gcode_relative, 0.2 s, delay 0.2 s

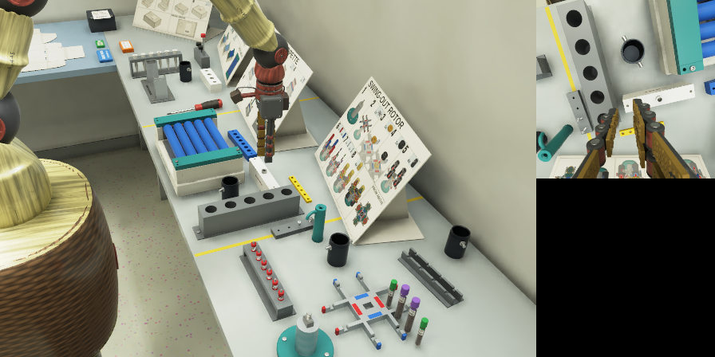R 621 174 168, 0 0 -100, 17 98 0, 22. Base. Camera 205 -851 886, 31 75 -59, 93 -36 3

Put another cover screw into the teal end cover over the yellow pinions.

G91 G1 X5.5 Y-16.6 Z0.2 A0.3 B0.2 C14.4 S21.7
